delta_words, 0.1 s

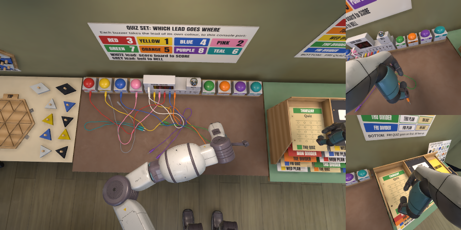R 641 895 107, -35 94 0, 73 28 62, 10, tips 24 37 133, 26 80 135, 9 54 92. L 242 1071 118, 25 95 -18, 28 -25 -93, 10, tips 24 -37 133, 26 -80 135, 9 -54 93. Base. Camera 1236, 1 98 22, 100 -1 0

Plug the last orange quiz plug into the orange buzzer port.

R left 1 tipaway 0 open 1t500500500i500500499m500501500 L right 0 tipaway 0 close 1t500500500i500499500m500500500 B499483500
